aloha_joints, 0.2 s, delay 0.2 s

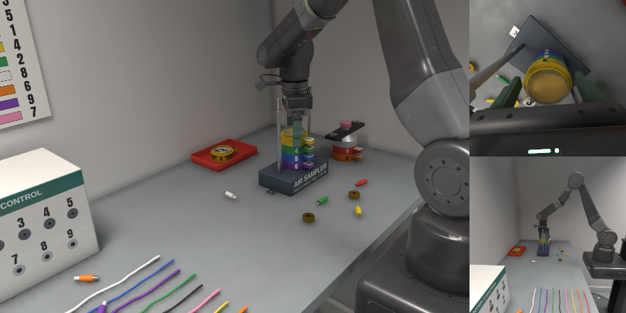R joints 15 40 86 0 55 -60, 527 -193 929, 0 0 -100, 71 -70 0, 86. Torso joints 459. Base. Camera -73 635 1323, 65 -65 -40, -72 -69 -5
[0.263, 0.690, 1.498, 0.000, 0.955, -1.054, 0.78, 0.459, 0.000, 0.000, 0.000]

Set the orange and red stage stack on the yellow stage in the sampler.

[0.266, 0.606, 1.458, 0.001, 1.078, -1.057, 0.78, 0.459, 0.000, 0.000, 0.000]
